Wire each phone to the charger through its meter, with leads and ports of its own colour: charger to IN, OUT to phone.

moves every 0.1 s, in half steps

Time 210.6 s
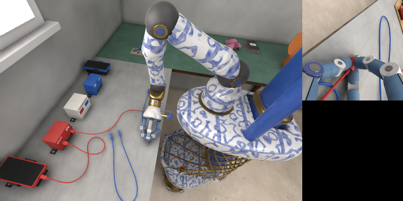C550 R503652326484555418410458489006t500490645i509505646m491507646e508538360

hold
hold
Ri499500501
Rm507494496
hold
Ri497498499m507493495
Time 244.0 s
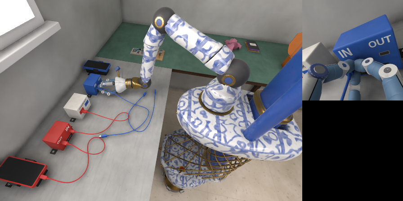C550 R434643398401513494508585553002t500496644i506506645m490510646e514556407

R486500494
R486498494
hold
hold
hold
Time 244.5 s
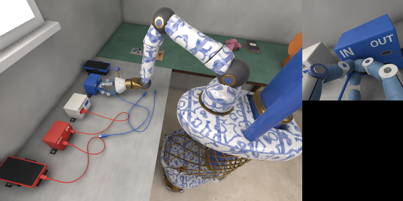C550 R434643397401513494508585553002t500496644i506506645m490510646e514556407

R491498496
R495498497
R498498499
R498498499
R498498499
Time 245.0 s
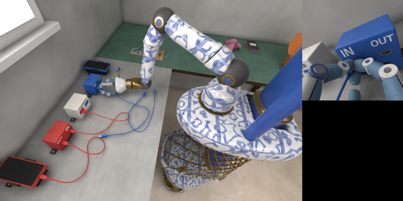C550 R434643397401513494508585553002t500496644i506506645m490510646e514556407

hold
hold
R498500499t500506497i498497499m506493496
Rt500501500i499500500m501500500
R500502500t500499500i501501500m499500500
Rt500498500i502501500m499501500
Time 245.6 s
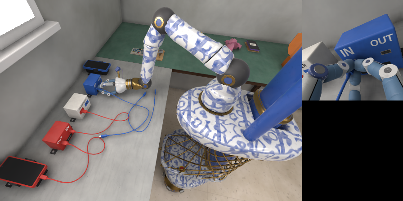C550 R435643397401513494508585553004t500495645i506507646m489511647e514556407

R498502499t500498499m499500499
Rt500497500i503501500m498501500
Rt500489501i506502501m494501500
R500500500t500488502i507501501m494500500
Rt500492502i506501501m496498500
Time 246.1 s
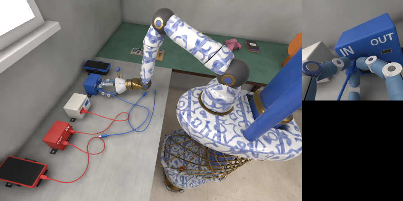C550 R434643397401512494508585553017t500485646i512509646m484512647e514557407

Rt500497501m500498500
R502500499i502500500m501498500
R502502499489502499500e500500500
R503502497477504499500m501499500
R503502497472504498500
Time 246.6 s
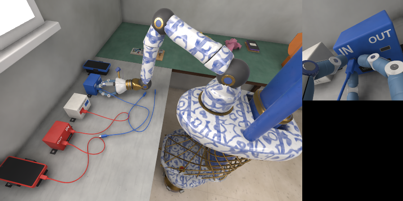C550 R435644397401513495509588546021t500482647i515509646m484510647e514557408

R503502497470504496500
R503502497470504496500
R505504496472504496500
R506504498472504498500
R503504497470504498500e516510525
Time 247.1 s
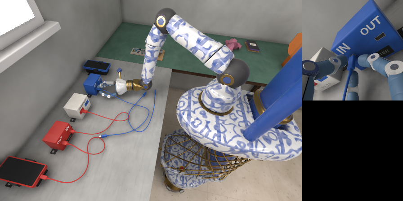C550 R436644396401514495513597521020t500482647i515509646m484510647e517558412

R503502497470504498500e525516536
R503502497474504497500e531516541
R504500499483502499500
hold
hold
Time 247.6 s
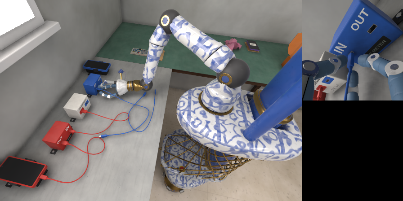C550 R436645395401514495514599503020t500482647i515509646m484510647e522561419

hold
Rt500503500i498499500m502498500
Rt500505500i496498500m504497500e506502507
R498500499m504497500
Rt500505500i496498500m505497500e507504508
Rt500505500i496498500m505497500
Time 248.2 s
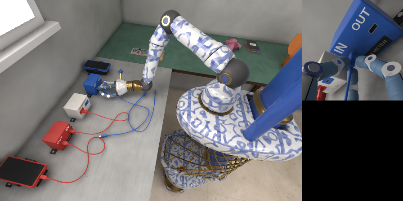C550 R436645395401514495514599503010t500488647i511507646m488507647e523562420

Rt500501500i496498500m501500500
R500500500t500499500i496497500
Rt500505498i496497498m506496497
Rt500512494i488493492m515491491
Rt500516492i484490488m520488488
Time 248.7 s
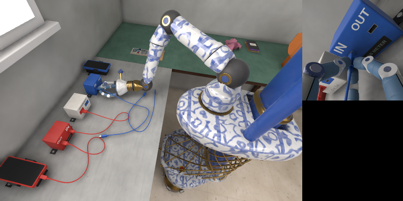C550 R436645395401514495514599503006t500489647i508505646m490506647e523562420

hold
Ri486491490e506502507
R498500501
R496500501
Re504502505
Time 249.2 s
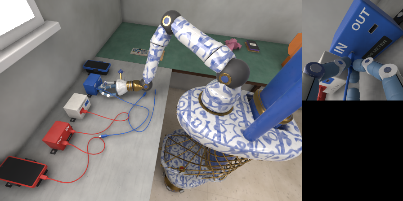C550 R436645395401514495514599503003t500489647i506506644m493506646e524563421

R494500502t500517491i486489490m517488488
R493500504t500519489i483488487m519487485
R490500503t500520488i481487485m521486483
R488500503
R487500506e503504503
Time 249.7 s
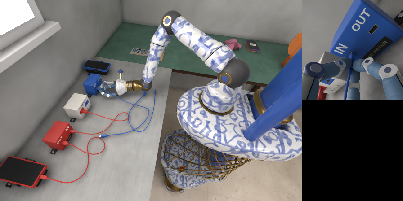C550 R436645395401514494514599503002t500490646i505506644m494507645e525563422

R485500506e507508508
R485500506e510510512
R485500506e507510508
R483502507e504508505
R483502505
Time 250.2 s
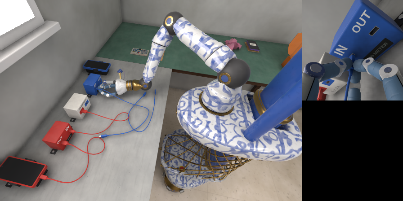C550 R435645396401514494514599503002t500491645i506507644m495508645e527565424

R481502506
hold
hold
hold
R483502505506502498500t500523486i475482478m525480477
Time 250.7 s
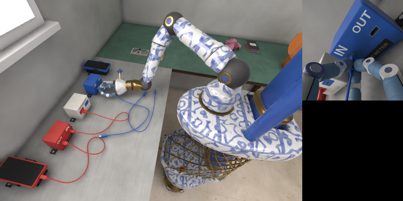C550 R435645396401514494514599503002t500492645i506507645m495508645e527565425

R483502507512502497500t500524485i473481476m527479475
R483504507515500496500i473481475m527479474
R484504509517500495500
R483502507518502497500
R487502506516502497500
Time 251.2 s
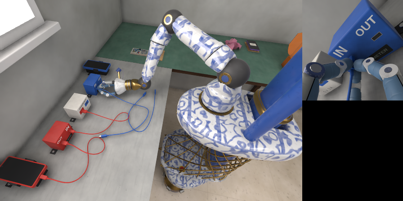C550 R434645396402517497516597517002t500492645i506507645m495508645e525563422

hold
R485502506
R485502504498502499500
R482502503494502500500
hold
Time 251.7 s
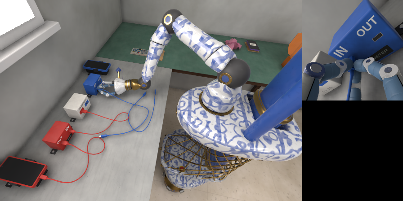C550 R434645396402517497517597517002t500492645i506507645m495508645e525562422

hold
R490502503i473481476m527480475
R494500502t500516490i481485484m520484483
R498500501t500502498i496494496m504494495
R500500500t500491502i508501502m491501501
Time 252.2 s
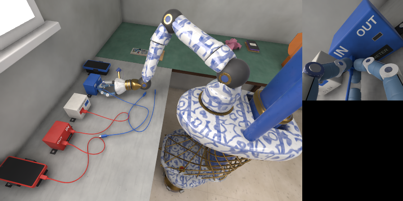C550 R434644396402517497517597516004t500490645i507506645m495508645e525562422

R502502499t500490502i510503502m489502502
R504502499t500490502i511504502m488502502
R511504501t500495501i506503501
R514504506t500499500i502501500m497500500
R517502516t500502500i499500500m500499500
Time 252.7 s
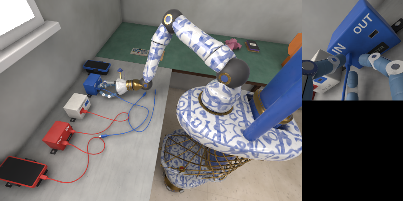C550 R437645397402518497517597516024t500480647i517510647m483510646e526562423

R519498528
R520490534m501500500
R520476532
R522450525e530446502
R525430520e534428494
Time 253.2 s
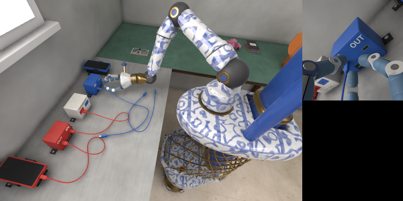C550 R442638404402518498517597516021t500482647i516510647m484509646e532556425

R526432511
R522446504
R513470500
R504488501
hold
hold
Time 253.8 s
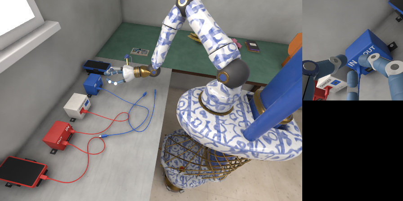C550 R446629405402518497517597516021t500482647i516510647m484509646e538544424

R503498495506494498500t500498500i501500500m499501500
R507496488512488497500
R512494478523480493500
R516492470535472490500
R519488465542468488500
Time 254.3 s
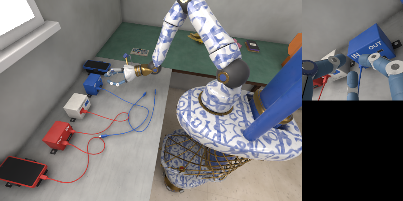C550 R448628401404523488518592534024t500480647i517510647m483510646e539539421

R520488461545466489500
R521490456547466490500
R521492456547468490500
R521492450547468490500
R520494446548468492500
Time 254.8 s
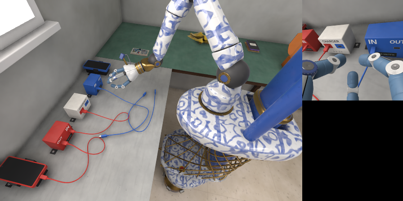C550 R454626389412540474510568573024t500480647i517510647m483510647e539526409

R522498441548468492500
R521502436548468492500
R523504429548468494500
R524508424549468496500
R524510420549470496500
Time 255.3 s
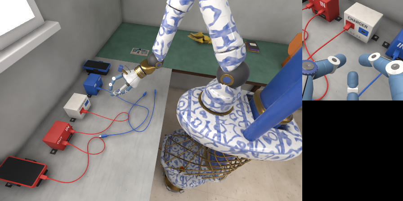C550 R460627372423557472488530595024t500480647i517510647m483510647e538516392

R523514416549470496500
R522518410549470498500
R521520408549470502500
R517526403549468504500
R510532399547470505500
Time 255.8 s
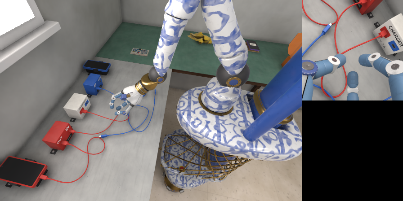C550 R466632349429567480462488592024t500480647i517510647m483510647e533513368

R500538402539476505500
R493540412531482506500e470530398
R492532436521486502500e479526423
R493518460513492502500
R497506484
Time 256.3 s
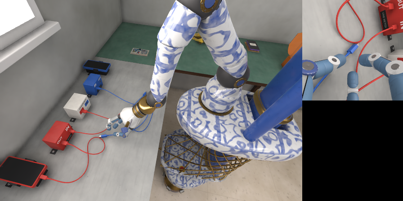C550 R464641331430570486450465579024t500480647i517510647m483510647e526519347

R498502494
hold
R500500500
hold
R492504500500498500500
R482506501
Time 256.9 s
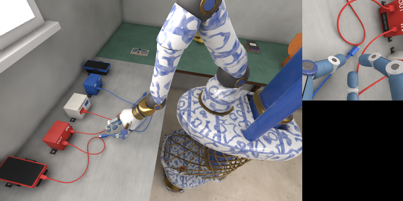C550 R464641329429569486450464579024t500480647i517510647m483510647e525519346

R469510501500498500500
R462514499500496500500
R462522499
R467526501500498500500
R482524501
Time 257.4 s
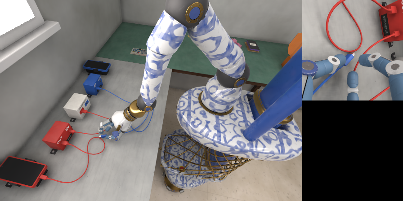C550 R455646329430569485448464577024t500480647i517510647m483510647e519525347

R494522500
hold
R500504500
hold
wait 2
R500504500499498498500
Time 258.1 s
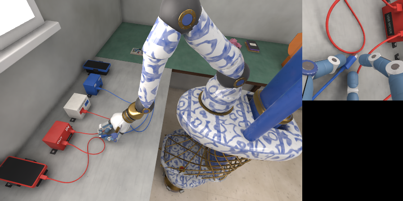C550 R454649329430569484448464577024t500480647i517510647m483510647e517527347

R499508498
R499512498
R500512500
R500498500
hold
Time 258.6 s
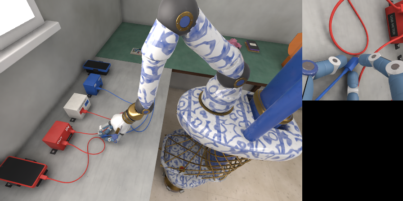C550 R454651329430570483447465577023t500481646i517510647m483510646e516529348

hold
R501500502
hold
hold
R500502500502500501500t500502500i498499500m501499500
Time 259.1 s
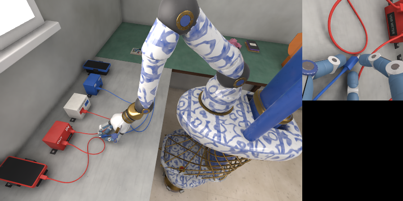C550 R454650329430570484447465577024t500480647i517510647m483510646e516528348

R500506500t500506500i495498500m504497500
R500508500500502506500
R501508502498502513500t500505500i495497500m504497500
R502508501496500516500t500504500i495497500m504497500
R502508501496500516500t500504500i495497500m504498500
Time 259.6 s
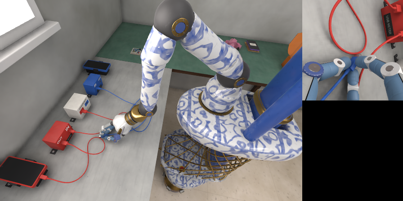C550 R454651329424563483450461578010t500489646i511507647m488508647e514532346

R502506501496500516500t500499501i497498500m499499500
R502504501498500515500t500502498i494496496m504496497
R500504500498500509500t500506496i489494492m509493494
Rt500510495i486492490m513491492
Rm512492493
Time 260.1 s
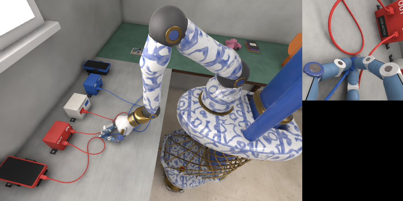C550 R454651329419556482454458578006t500490645i509505646m490507646e511536346

R500502500500500500500i488493493
Rm511492493
hold
Ri499499500
Ri497498500m507494496
hold
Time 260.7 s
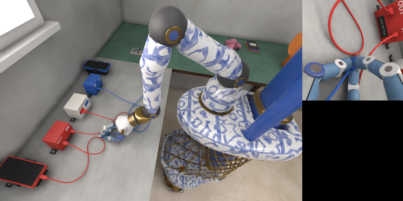C550 R454651329419556482454458578006t500491646i509506646m490508646e511536346

Rt500508496
R500502500t500507496i496496499
Ri497497499
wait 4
R500484500
R501464504
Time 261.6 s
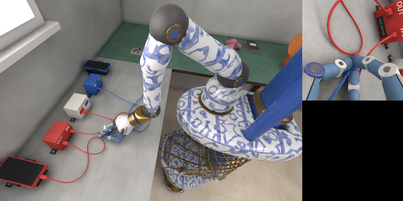C550 R454649329419556482454458578006t500491645i509505647m490508646e512535346

R506434519498506492500
R511416538492512486500i498498499
R511422559474516483500
R507446573458516483500
R500470577448514486500
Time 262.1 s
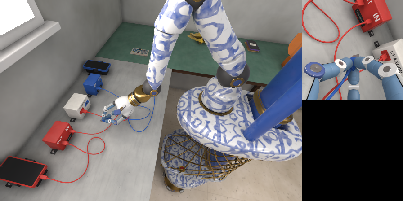C550 R456633342424561478460481590006t500491645i509505647m490508646e525518361

R497482574445512491500e512502618
R494490566444512494500
R493496560444512495500
R489502555444512495500
R487506548444514495500
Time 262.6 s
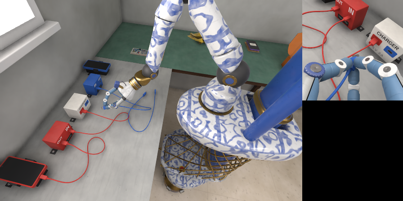C550 R455631357424550459470528591006t500491645i509505647m490508646e527522389

R483510542444516495500
R482512537445516497500e493562577
R480514531446516499500
R477518528448518499500
R474522524448522501500
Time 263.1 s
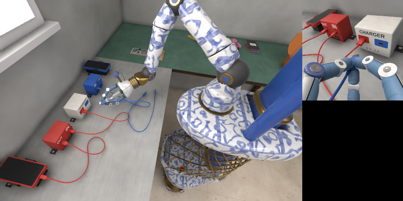C550 R449634366418530452484569570006t500491645i509505647m490508646e526538409

R470526519451524502500
R464532513458526506500
R462536507467526508500
R470530503477522507500
R479520500488514503500
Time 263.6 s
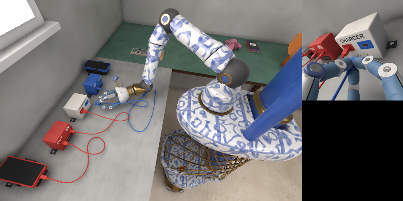C550 R441641369408513462492587549006t500491645i509505647m490508646e522560418

R489510499497508503500
hold
hold
hold
hold
R494500502498502499500
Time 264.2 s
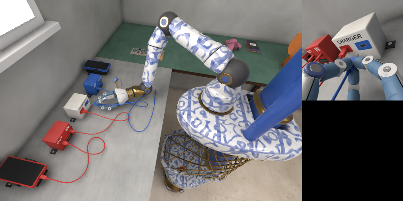C550 R439642369407511465493588548006t500491645i509505647m490508646e521563418

R488500503
R481500506497504497500
R477500507495504497500
R477498507497504497500
R481500506
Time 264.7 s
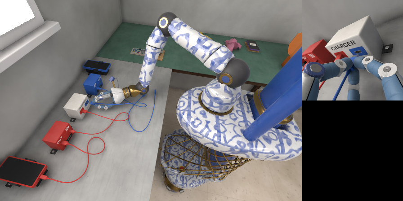C550 R434643370406512468496589545006t500491645i509505647m490508646e520564417

R488498503
hold
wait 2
R498500501
R496500499
R496502499
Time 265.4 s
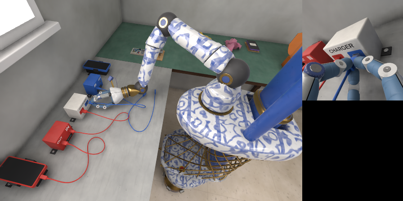C550 R433642371406512468496589545006t500491645i509505647m490508646e519564417

R495502497
R495502497
R495502497
R495504497e494502493
R495504497e494500493
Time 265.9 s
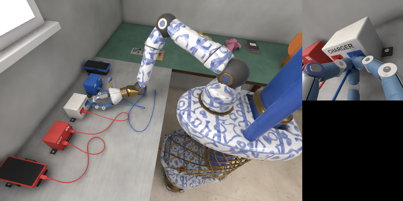C550 R431643370406512468496589545006t500491645i509505647m490508646e518564416

R495502497e494504495
R500500500
hold
hold
hold
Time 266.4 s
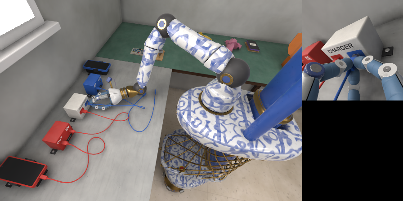C550 R431644370406512468496589545006t500491645i509505647m490508646e518564416

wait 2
R498498501
R496498501
hold
R494500500
hold
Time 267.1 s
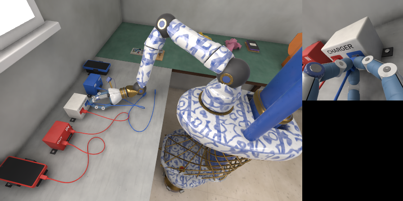C550 R431643370406512468496589545006t500491645i509505647m490508646e518564416

hold
hold
Rt500515493i491495494m515488489
Ri487492491
Ri484491489
Ri484490488m514487489
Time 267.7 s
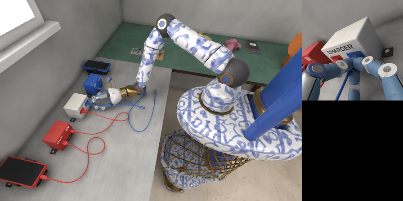C550 R431643370406512468496589545004t500493645i507505646m490509646e518564416

Ri484489488
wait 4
R496500499498504501500
R496498499498508501500
R493498498498512501500
R491498498498512501500
